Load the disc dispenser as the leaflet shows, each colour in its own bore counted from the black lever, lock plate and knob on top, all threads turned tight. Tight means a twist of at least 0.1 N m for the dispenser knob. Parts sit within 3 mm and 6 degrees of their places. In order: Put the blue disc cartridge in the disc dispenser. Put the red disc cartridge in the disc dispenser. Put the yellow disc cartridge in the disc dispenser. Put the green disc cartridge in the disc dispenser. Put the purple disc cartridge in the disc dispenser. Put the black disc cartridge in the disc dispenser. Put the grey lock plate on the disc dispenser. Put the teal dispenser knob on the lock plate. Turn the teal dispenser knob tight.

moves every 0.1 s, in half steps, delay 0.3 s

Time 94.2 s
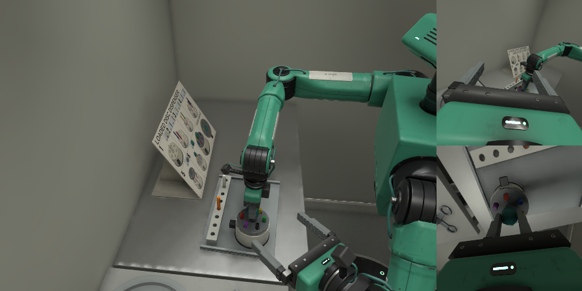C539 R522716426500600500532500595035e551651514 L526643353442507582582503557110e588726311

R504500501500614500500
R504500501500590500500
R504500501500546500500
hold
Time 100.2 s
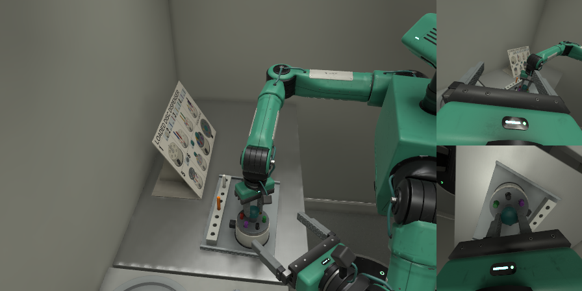C539 R522716426500600500406500467035e551649513 L526643353442507581582503557110e588726311

R502500500500616500500
R502502500500616500500
R502502500500616500500
R502504500500616500500
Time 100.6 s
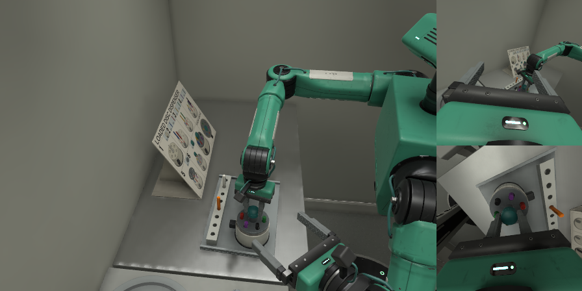C539 R522716426500600500412500548035e551650513 L526643353442507581582503557110e588726311

R502506500500616500500
R502508500500616500500
R502508500500616500500
R502508500500616500500
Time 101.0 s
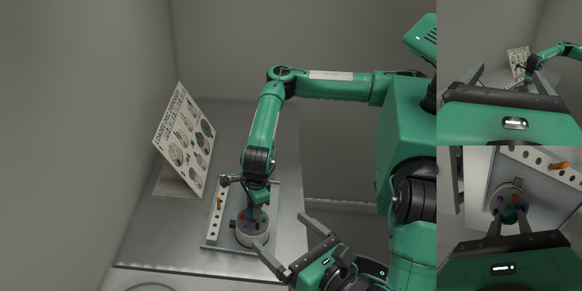C539 R522716426500600500476500597035e551651513 L526643353442507581582503557110e588726311

R502508500500616500500e499502496
R502508502500610500500
R502508502500570500500
R504506501500530500500
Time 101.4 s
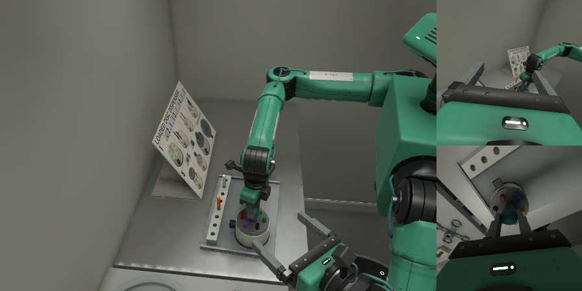C539 R522716426500600500556500583035e551652513 L526643353442507582582503557110e588726311

hold
hold
R504506501500500500504
R504510501500506500500
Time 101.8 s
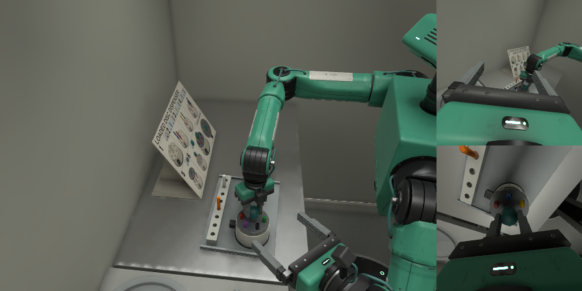C539 R522717426500600500590500544035e551651513 L526643353442507581582503558110e588726311

R504510501500532500500
R502510500500558500500
R502510502498550498500
hold
